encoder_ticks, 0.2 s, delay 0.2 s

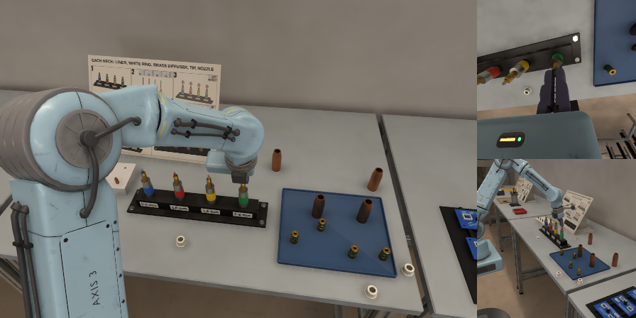R joints -15 31 -43 107 28 46 123, 566 -140 144, 27 -3 -96, -10 -100 0, 3. Torso joints 506. Base. Camera 48 -173 717, 71 6 -70, 6 -100 -3
1883,2401,1561,3266,2369,2576,3448,3,506,0,0,2048

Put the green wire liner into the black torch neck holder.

1883,2402,1562,3265,2370,2577,3448,18,506,0,0,2048
